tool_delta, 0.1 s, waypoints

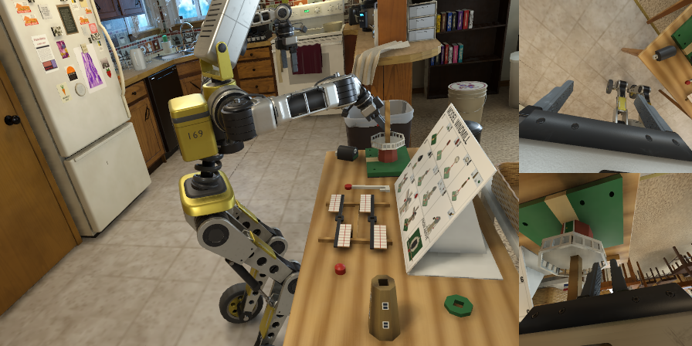R 387 503 1267, 56 82 -13, 22 0 98, 18. L 81 286 1543, 0 100 0, 26 0 -96, 110. Base. Camera 624, -7 43 90, 99 16 0

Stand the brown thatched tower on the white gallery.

R496498482500499500500 L500501499 B500500500
